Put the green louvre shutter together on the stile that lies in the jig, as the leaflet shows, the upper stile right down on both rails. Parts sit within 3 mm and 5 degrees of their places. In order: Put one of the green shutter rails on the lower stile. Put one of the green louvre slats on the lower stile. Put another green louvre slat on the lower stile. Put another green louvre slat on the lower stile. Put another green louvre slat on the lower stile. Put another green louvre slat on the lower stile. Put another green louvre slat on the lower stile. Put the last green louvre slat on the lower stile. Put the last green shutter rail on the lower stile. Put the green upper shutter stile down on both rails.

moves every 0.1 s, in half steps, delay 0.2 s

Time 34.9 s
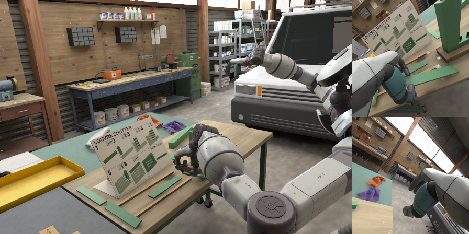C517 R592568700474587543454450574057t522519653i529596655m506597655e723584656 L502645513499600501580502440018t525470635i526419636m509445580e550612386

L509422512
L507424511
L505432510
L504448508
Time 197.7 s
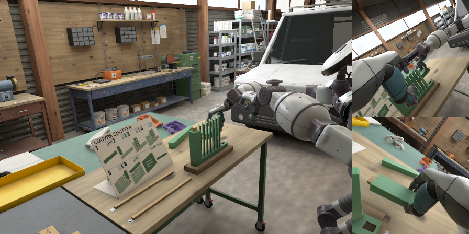C517 R556640649495600502424495565044t521527653i530591655m506592654e669595704 L579593552483586547529550419029t524476633i524408635m509446592e627588399

R505392491509488493500e488440492
R505388491509488493500e487440489
R503386491509488493500e488438487
R503386491509488493500e484438484
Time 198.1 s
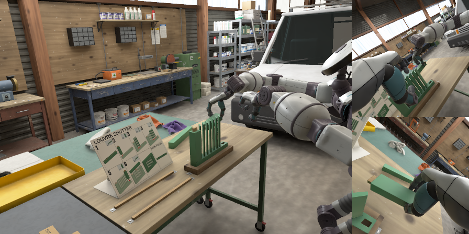C517 R557618648499600509419494558044t522527653i530591655m506592654e666582702 L579593552483586547529550419029t524476633i524408635m509446592e627588399

R503386491509488493500e489438483
R507398487513484492500e488442481
R507406486516482491500e486444478
R510426484519478490500e488450479
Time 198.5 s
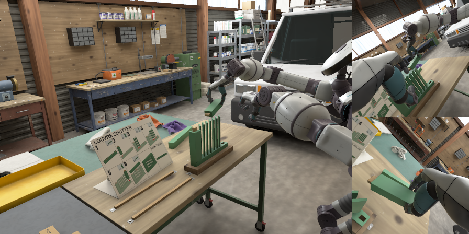C517 R558594646504599517413495549044t522527653i530591655m506592654e664569698 L579593552483586547529550419029t524476633i524408635m509446592e627587399

R509442482522474491500e493456483
R511462481524474492500e495466485
R514474479524474492500e496472488
R514480479526472492500e501474492
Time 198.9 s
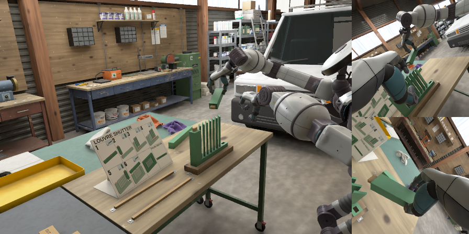C517 R561581643506594533405495532044t522527653i530591655m506592654e662560694 L579593552483586547529550419029t524476633i524408635m509446592e627588399

R514480479525472494500
R514482479525472494500
R514482479527472497500
R516490480526472499500t502527493
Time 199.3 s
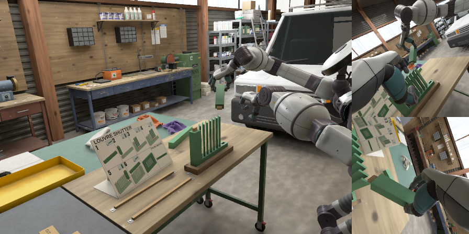C517 R564577639502585552401496511044t522527653i530591655m506592654e662555693 L579593552483586547529550419029t524476633i524408635m509446592e627588399

R517498481526472499500 L500500500
R517510483525472500500
R517522483525472502500e516500510
R517534481526472505500e517504512
